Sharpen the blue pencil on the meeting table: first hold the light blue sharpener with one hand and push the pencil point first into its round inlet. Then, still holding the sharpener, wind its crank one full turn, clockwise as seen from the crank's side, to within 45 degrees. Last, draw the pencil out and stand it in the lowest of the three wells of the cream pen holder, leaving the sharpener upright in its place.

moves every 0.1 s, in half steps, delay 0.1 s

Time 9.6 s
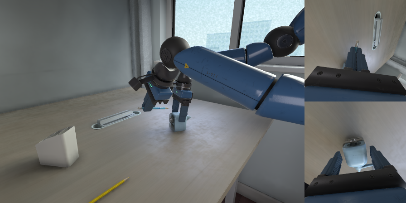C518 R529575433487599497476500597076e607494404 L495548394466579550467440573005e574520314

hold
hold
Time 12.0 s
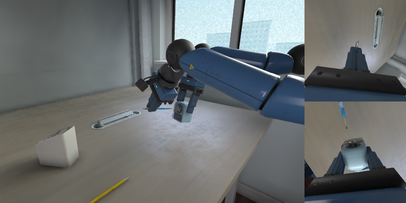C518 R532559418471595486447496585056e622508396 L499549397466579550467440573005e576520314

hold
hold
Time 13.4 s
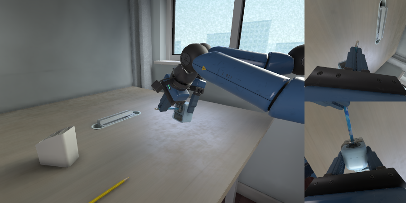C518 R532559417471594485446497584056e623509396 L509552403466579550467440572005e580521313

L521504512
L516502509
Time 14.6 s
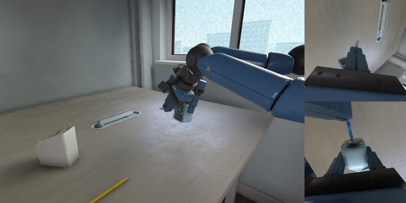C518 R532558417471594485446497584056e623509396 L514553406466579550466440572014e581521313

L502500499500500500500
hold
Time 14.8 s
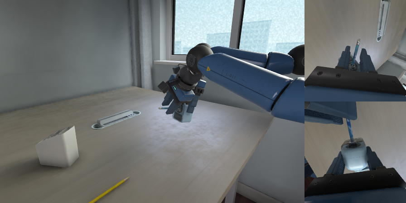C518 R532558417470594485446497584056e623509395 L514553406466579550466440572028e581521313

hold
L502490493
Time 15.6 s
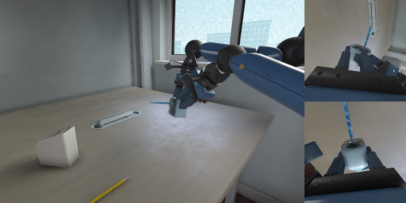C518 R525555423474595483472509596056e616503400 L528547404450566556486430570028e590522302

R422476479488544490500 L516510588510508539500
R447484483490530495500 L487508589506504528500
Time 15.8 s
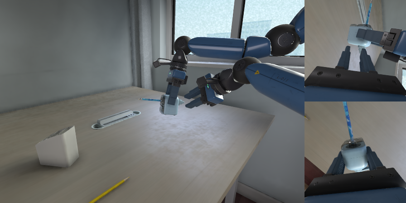C518 R515552421476596483491516598056e605493402 L534548412442554560501426568028e590522299

R471490491492518496500 L484504567503502516500
R488492496 L490500538501502508500
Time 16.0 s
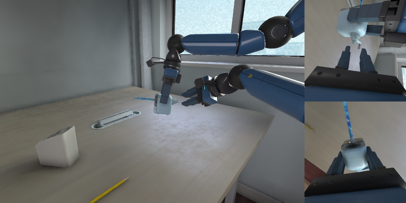C518 R510551419476595482502519598056e600487402 L531549422438548562509426566028e588522306

R497494497500502500500
R501496497
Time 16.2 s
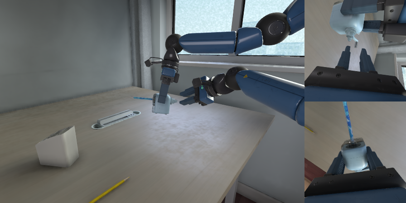C518 R509550419476595481504520598056e598485402 L531549425437546562511426566028e587522310

L499500496
hold
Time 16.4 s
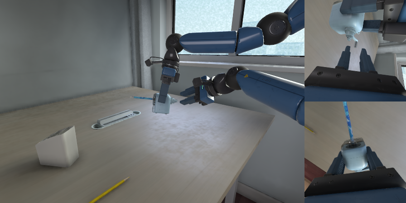C518 R509550419476595482504520598056e598485402 L531548425437546562511426566028e587522310

hold
hold
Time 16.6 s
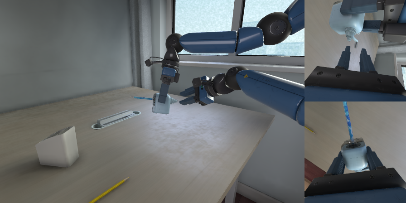C518 R509550419476595482504520598056e598485402 L531549424437546562511426566028e587522310

hold
L502498499
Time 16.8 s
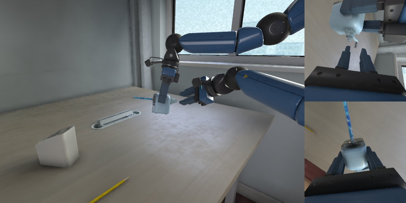C518 R509550419476595482504520598056e598485402 L530549425437546562511426566028e587522310

hold
hold
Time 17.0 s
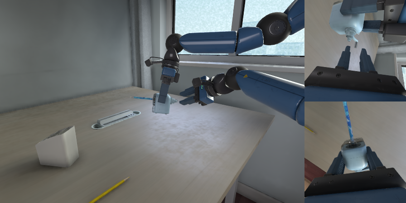C518 R509550419476595482504520598056e598485402 L531549425437546562511426566028e587522310

L490508514502500499496
L480516526502498499500
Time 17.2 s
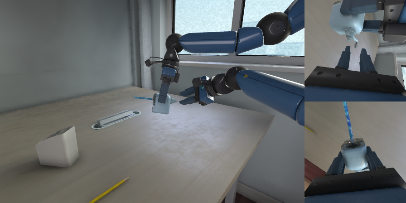C518 R509550419476595482504520598056e598485402 L530549425437546562511425566028e587522310

L476516528
L480514522
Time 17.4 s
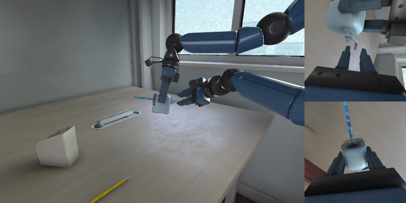C518 R509550419476595482504520598056e598485402 L528551428437546562510425565025e586521314

L490508512
hold
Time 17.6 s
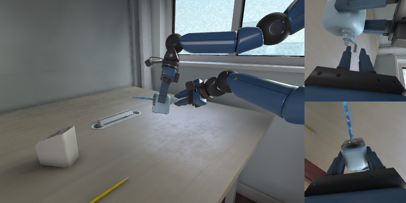C518 R509550419476595482504520598056e598485402 L526552431437546562510425565024e585521317

hold
L501498497500500500476
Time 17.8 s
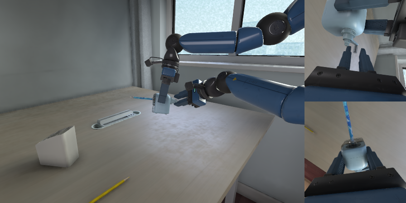C518 R509550419476595482504520598056e598485402 L526553431437546562510425565024e585521317

hold
hold
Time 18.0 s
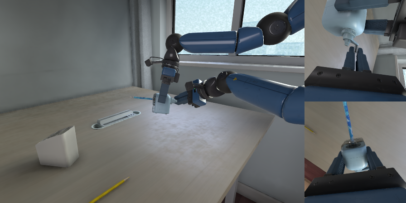C518 R509550419476595482504520598056e598485402 L526552430437546562510425565009e585521317

hold
hold
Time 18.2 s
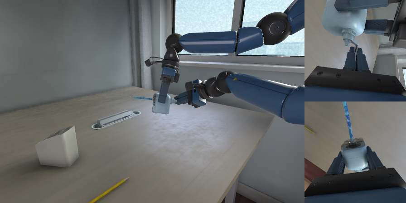C518 R509550419476595482504520598056e598485402 L526553430437546562510425566007e585521317

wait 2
L499510496
L499522492
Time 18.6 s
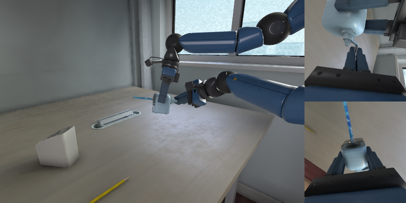C518 R509550419476595482504520598056e598485402 L526552430437546562510425566007e585521317

L498530482
L496530472
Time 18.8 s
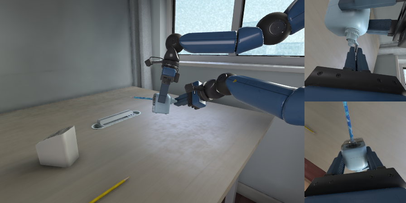C518 R509550419476595482504520598056e598485402 L525555430437546562510425565007e585521317

L495526463
L498518458
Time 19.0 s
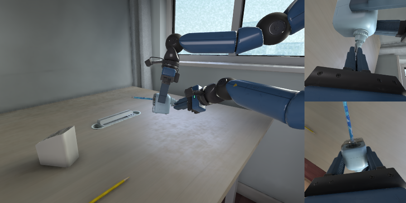C518 R509550419476595481504520598056e598485402 L525559427437546562510425566007e586521315

L500506458
L500496458
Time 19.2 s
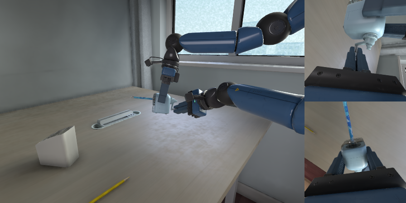C518 R509550419476595482504520598056e597485402 L525561422437546562510425566007e587522311

L500488458
L500480460
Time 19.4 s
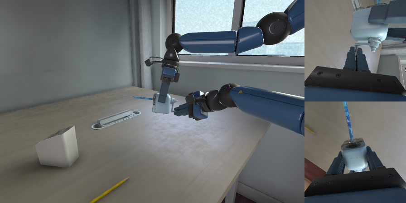C518 R509550419477595482504520598056e597484402 L524561418437546562510425566007e588522307

L503470467
L503464473
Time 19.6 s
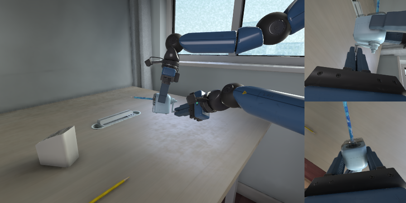C518 R509550419477595482504520598056e597485402 L524559413437546562510425566007e589522302

L504460482
L505458490
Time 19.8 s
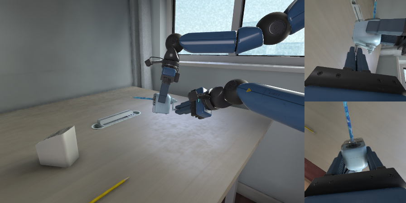C518 R509550419477595482503520598056e597485402 L525555410437546562509425566007e591522299

L504456501
L503456509
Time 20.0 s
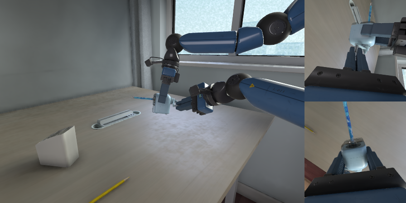C518 R509550419476595482503520598056e598485402 L525550409436546562510425566007e591522298

L505460520
L506464528
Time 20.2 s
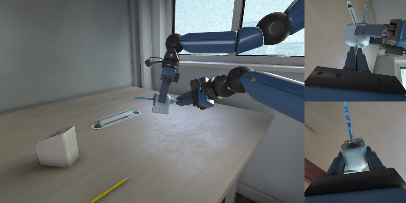C518 R509550419476595482504520598056e598485402 L525546410437546562510425566007e591522298

L504472535
L503478539
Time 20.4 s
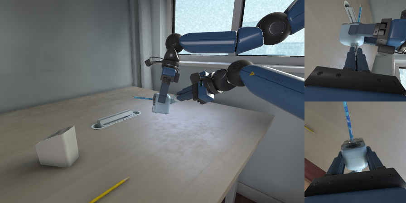C518 R509550419476595482503520598056e598485402 L526542413436546562510425566007e590522301

L502490542
L503498544
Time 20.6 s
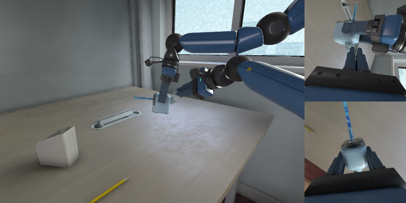C518 R509550419476595482504520598056e597484402 L526540417437546562510425566007e588522305

L502508542
L501516540
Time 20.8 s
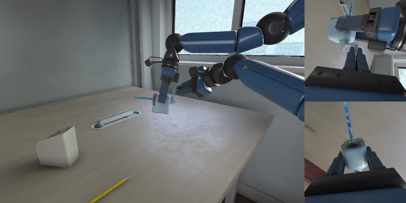C518 R509550419476595482503520598056e597485402 L526539422436546562510425566007e587522309

L499524534
L499532528
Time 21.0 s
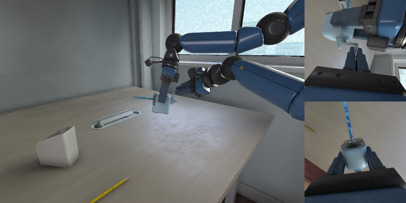C518 R509550419476595482503520598056e597485402 L527541426436546562510425566007e586521313

L498538518
R502498499500502500500 L497538510
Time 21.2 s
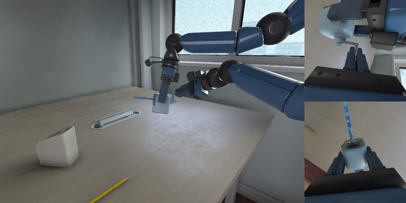C518 R509550419476595482503520598056e597485402 L526545429436546562510425566007e586521316

L497532503
L497524499
